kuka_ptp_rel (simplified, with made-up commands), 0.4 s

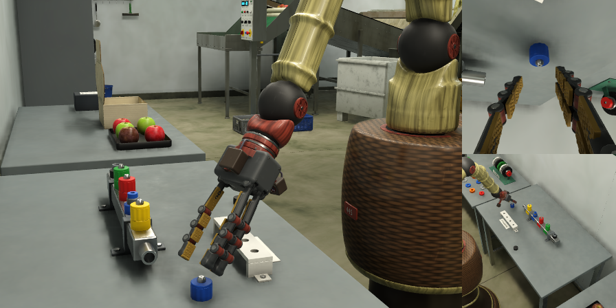R joints -29 7 63 80 -1 -11 2, 622 335 892, 57 32 -76, -48 88 1, 52. Torso joints 255. Camera 788 1126 1242, -25 -94 -23, -97 26 0

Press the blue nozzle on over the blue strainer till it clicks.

PTP_REL {A1 -0.15, A2 4.07, A3 1.28, A4 -2.47, A5 0.57, A6 -3.10, A7 -1.05}
